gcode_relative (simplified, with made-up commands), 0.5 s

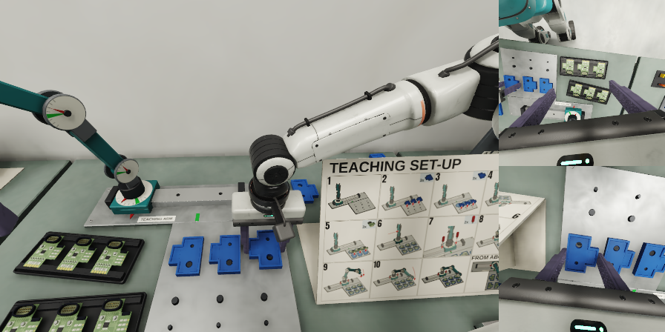R 378 -133 42, 0 -1 -100, 26 96 0, 71. L 360 260 309, 0 0 -100, 0 100 0, 128. Base. Head -18 41. Camera 150 -25 508, 72 -23 -66, -30 -95 0

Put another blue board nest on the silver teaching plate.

T1 G91 G1 X-0.3 Y1.7 Z-2.1 A0.0 B0.0 C0.0 S60.6
